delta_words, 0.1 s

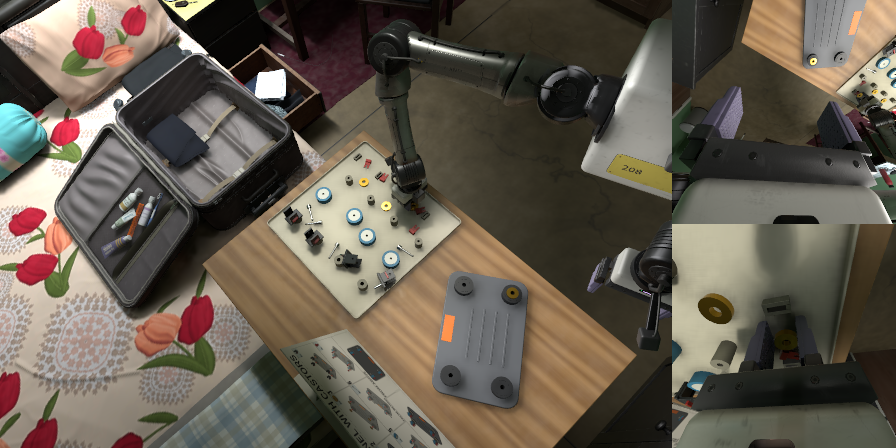R 26 1279 679, 0 100 0, 75 0 66, 29. L 364 833 238, 0 100 0, -88 0 48, 94. Base. Camera 1299, -14 89 43, 99 15 0

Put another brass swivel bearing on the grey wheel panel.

R up 15 near 1 close 29 B500500500
